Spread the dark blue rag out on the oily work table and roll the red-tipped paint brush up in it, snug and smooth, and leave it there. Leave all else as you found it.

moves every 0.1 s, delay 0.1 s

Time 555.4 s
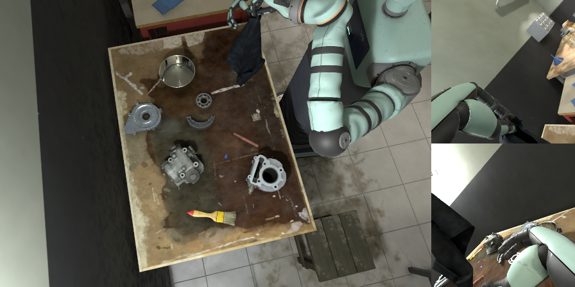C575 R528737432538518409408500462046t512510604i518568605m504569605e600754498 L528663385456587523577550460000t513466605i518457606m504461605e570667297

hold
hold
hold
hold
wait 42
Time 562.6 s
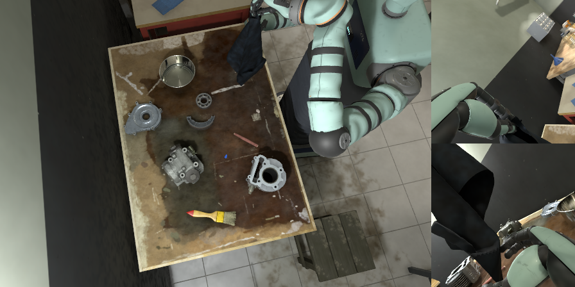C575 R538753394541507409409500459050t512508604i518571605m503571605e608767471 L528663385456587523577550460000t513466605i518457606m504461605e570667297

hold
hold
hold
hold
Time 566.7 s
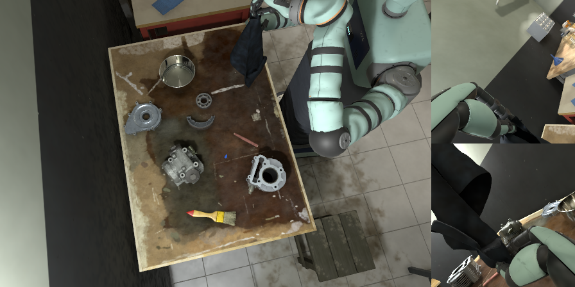C575 R539753393541507409409500458000t512542599i515548604m503548603e608767472 L528663385456587523577550460000t513466605i518457606m504461605e570667297

Ri502482492
Rt504515492m501493498
Rt504516491i500481491m500493497
Ri501481491
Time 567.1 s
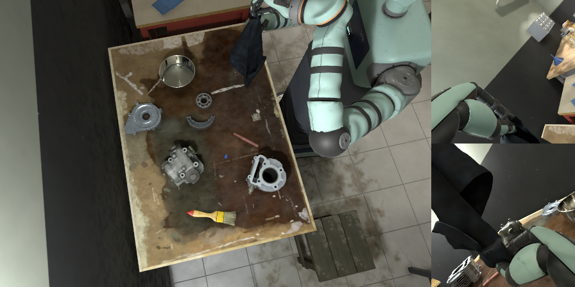C575 R539753394541507409409500459000t511543599i515548604m504547604e608767472 L528663385456587523577550460000t513466605i518457606m504461605e570667297

hold
Ri500481491m500493497
Rt504516491
hold
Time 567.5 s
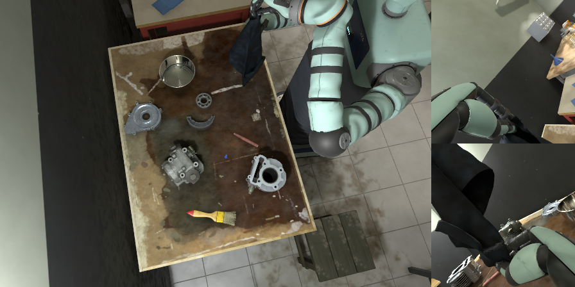C575 R539753394541507409409500459000t512543599i518546604m503546604e608767472 L528663385456587523577550460000t513466605i518457606m504461605e570667297

Rt504517491i498482491m501493496
Rm501492496
Ri498482491
Ri497482491m501491496
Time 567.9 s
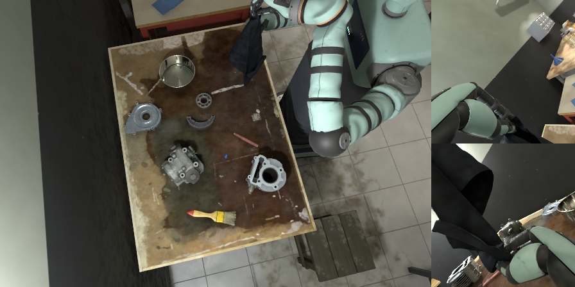C575 R539753394541507409409500459000t512544600i519545604m503547604e608767472 L528663385456587523577550460000t513466605i518457606m504461605e570667297

Rt505517490
Ri498482490m501490495
Rt505518489
Ri498481490
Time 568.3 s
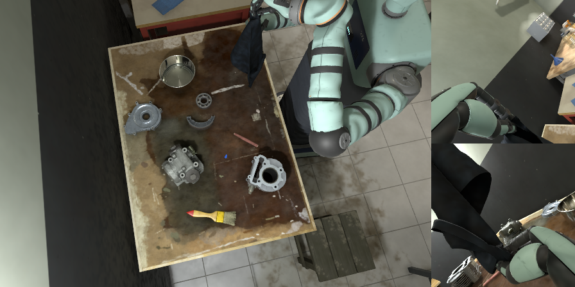C575 R539753394541507409409500459000t511544600i518544605m504547605e608767472 L528663385456587523577550460000t513466605i518457606m504461605e570667297

hold
hold
hold
hold
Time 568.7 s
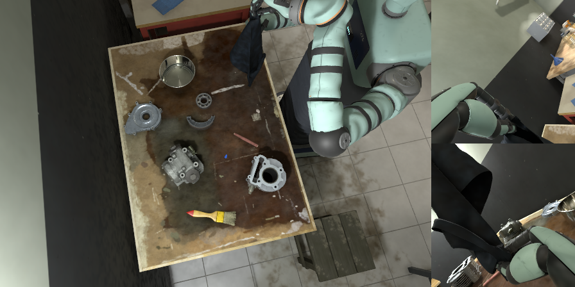C575 R539753394541507409409500459000t511543600i518544605m504547605e608767472 L528663385456587523577550460000t513466605i518457606m504461605e570667297

hold
hold
hold
Rt506519489
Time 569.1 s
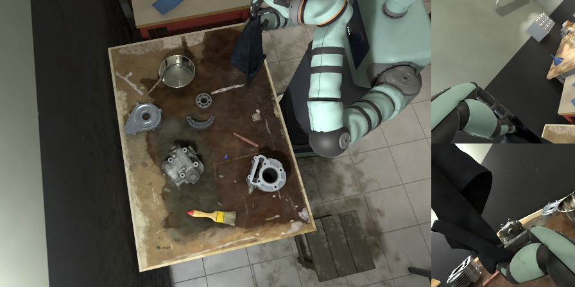C575 R539753394541507409409500459000t511543600i518544605m504547605e608767472 L528663385456587523577550460000t513466605i518457606m504461605e570667297

hold
hold
hold
hold
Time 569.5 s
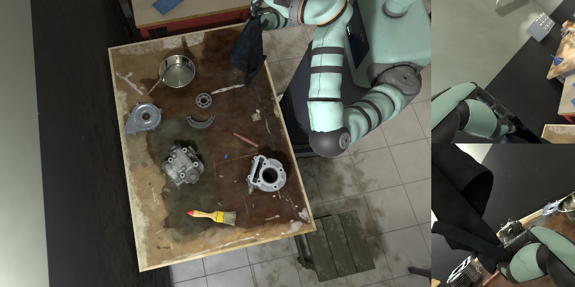C575 R539753394541507409409500459000t511544600i518544605m504547606e608767472 L528663385456587523577550460000t513466605i518457606m504461605e570667297

hold
hold
hold
hold
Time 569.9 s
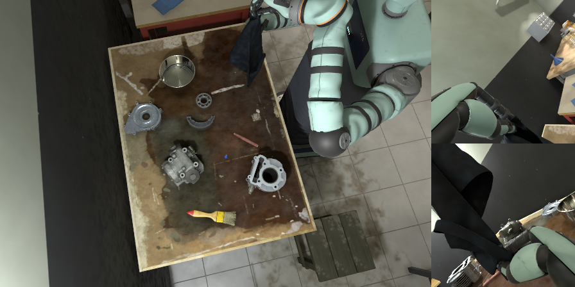C575 R539753394541507409409500459000t511544600i518544605m504548606e608767472 L528663385456587523577550460000t513466605i518457606m504461605e570667297

hold
hold
hold
R502484514503499501500 L511510490504498493500
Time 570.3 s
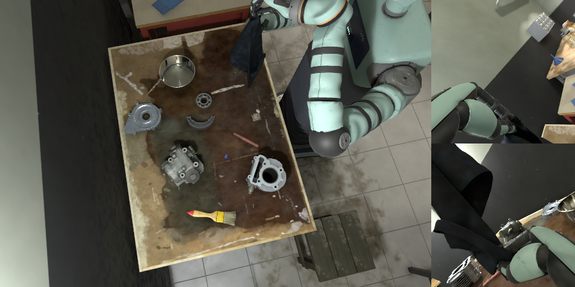C575 R539753393541507409409500459000t511544600i518544605m504548606e608767472 L528663385456587523577550460000t513466605i518457606m504461605e570667297

R502470527505498502500e489490528 L519522481507496487500
R502465531506498503500e486486532 L522525478508495485500
R502465531507498504500e484483534 L522526477508495484500
R502466530507498503500e483481533 L521526477508495483500
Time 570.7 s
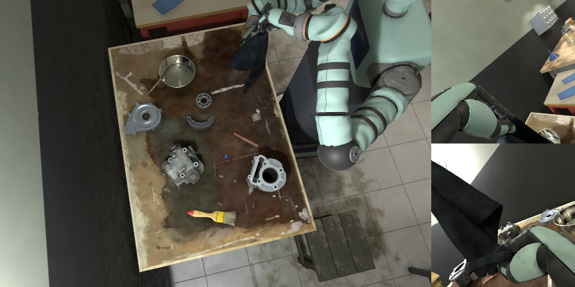C575 R540739406543517411410500456000t510544600i518544605m504548606e603761486 L537674376473591531588537471000t513466605i518457606m504461606e578671286

R501467529507498503500 L521525478508495483500
R501468527508497505500 L520524479507496485500
R502468526510495507500 L519523480507499487500
R502470525513495508500 L518522480507501487500e529518477
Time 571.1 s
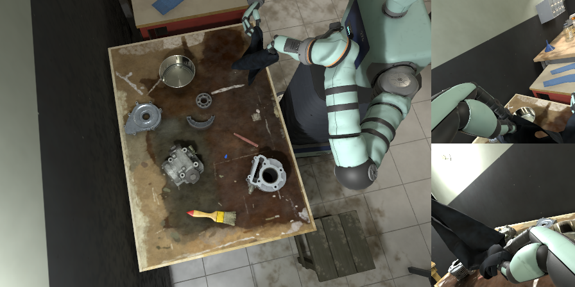C575 R541726419545532417412500453000t511544600i518544605m504548606e596750501 L546685367491591541596519478000t513466605i518457606m504461606e590675276

R502471524514495509500 L518521481507503487500
R501471523515495510500 L516521482507505486500
R502472522515494510500e483461520 L516521483508506486500
R503474521515494509500e486464516 L516521483508506486500
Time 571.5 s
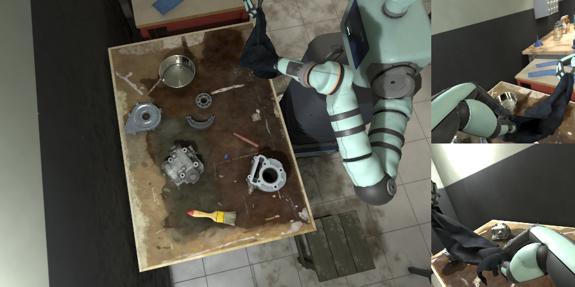C575 R541715429544556430416499446000t511544600i518544605m504548606e588733512 L554695359512585551596503474000t513466605i518457606m504461606e604681268

R505477520514495509500e491464516 L517521484508506487500
R508484519514495509500e497468515 L519524487508507487500
R512493517514495508500 L521526491507508486500
R518506514511497504500 L524530496503510485500
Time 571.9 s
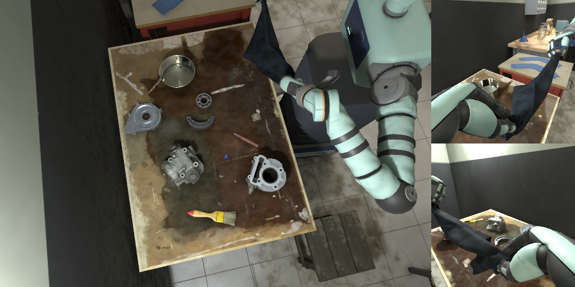C575 R544709438540575448420501440000t511544600i518544605m504548606e587719519 L562706354534574558592487463000t513466605i518457606m504461606e616684264

R523519512509499500500 L526534500499511485500
R524531509508499499500e523510507 L524539504498512486500
R522540505507499500500e524520502 L521543505499512487500
R516545502505498500500e523527497 L515546503502508492500
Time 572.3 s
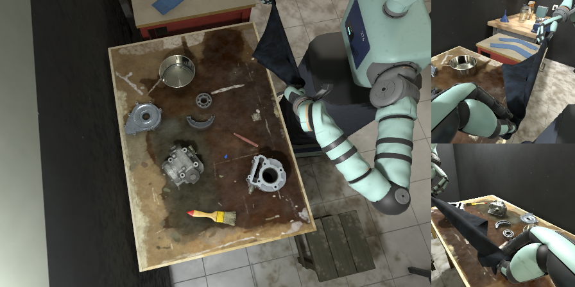C575 R554723442540581458421507440000t510544600i518544605m504548606e597723522 L573723355558564550579468448000t513466605i518457606m504461606e614694264

R509547501504498500500m500488494e520530492 L509548501504502499500
R503548499505499502500e518532487 L503548500502497505500
R497546498505501505500e515532484 L497545498499494509500e514529502
R486541496504501506500e506530480 L487540496495492512500
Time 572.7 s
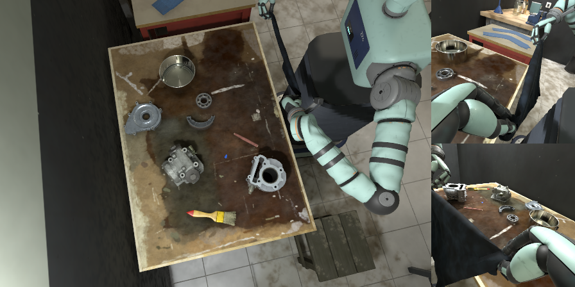C575 R555744442538585463421509439000t510544600i517544605m503548606e606737517 L574744355555565553582474449000t513466605i518457606m504461606e619708265

R474535494502500505500e495527477 L475534494492490514500
R464529492502500505500e485523474 L465528492491489515500
R459526490502500506500 L459525490490488514500
R456523489501500507500 L457522490489489514500
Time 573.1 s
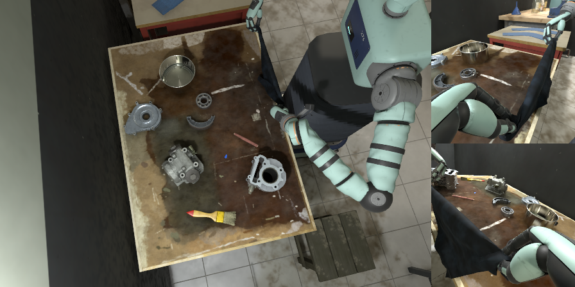C575 R540759439532588466421505439000t510544600i517544605m502547606e600748506 L559759352532580551592485464000t513466605i518457606m504461606e618718267

R455521489501501507500 L456519490489490515500
R454518489502501506500e473510469 L454516490489491513500
R453515489502501505500e469505469 L453515490490493511500
R452513489503501504500e466499470 L451512489492496507500
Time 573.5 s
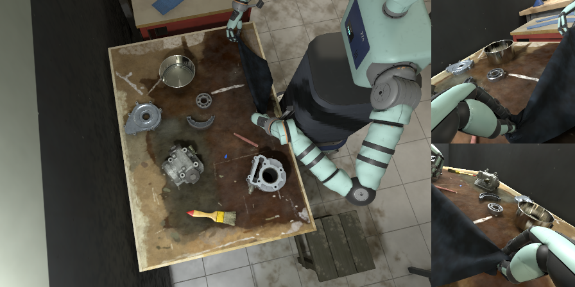C575 R520768434526591467421501439000t510544600i517544605m502547606e589751494 L539768347512590541597498477000t512466605i518457606m504461606e611727273

R451511489504501504500e464494470 L450510488494498504500
R450509488503500504500e464490469 L449508489495499503500
R453507489503500504500e466487470 L453507490496499502500
R472503493 L471503493
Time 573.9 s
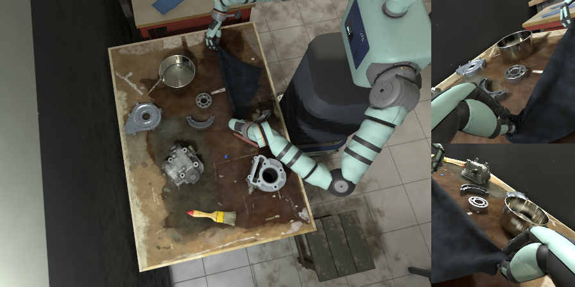C575 R498774430523593472421501438000t510544600i517544605m502547605e573747481 L517774343509593535597499478000t512466605i518457606m504461606e598730281

R491498498 L490498497
hold
hold
R500498501500501501500
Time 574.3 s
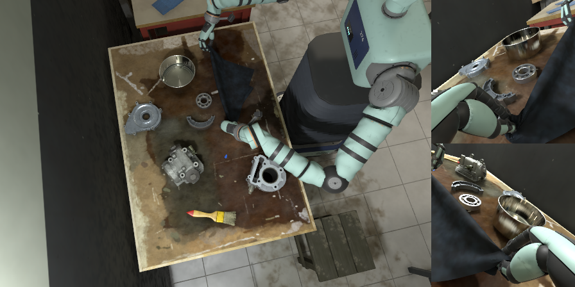C575 R496774429521594473421500439000t510544600i517544605m502547605e572747479 L515774342508594534598500478000t512466605i518457606m504461606e597730281

hold
L498498500
L498498501
hold
